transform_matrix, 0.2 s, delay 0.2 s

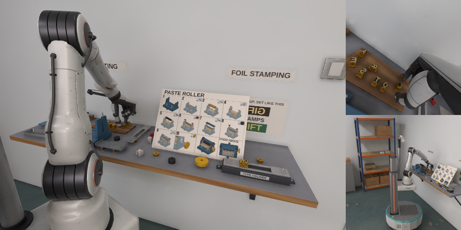R 526 387 52, 6 2 -100, 94 33 6, 22, tips 22 36 177, 21 97 178, 9 61 105, -14 57 94, -30 55 84. Base. Camera -119 -447 452, 76 56 -33, 60 -80 2
matrix: -0.328 0.943 0.055 0.526 0.945 0.327 0.016 0.387 -0.003 0.057 -0.998 0.052; gripper: 0.022; thumb: 0.022 0.036 0.177; index: 0.021 0.097 0.178; middle: 0.009 0.061 0.105; ring: -0.014 0.057 0.094; little: -0.030 0.055 0.084
base: 0.000 0.000 0.000

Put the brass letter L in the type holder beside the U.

matrix: -0.329 0.943 0.055 0.527 0.944 0.328 0.016 0.387 -0.003 0.058 -0.998 0.040; gripper: 0.021; index: 0.021 0.096 0.178; middle: 0.009 0.062 0.105; little: -0.029 0.055 0.084
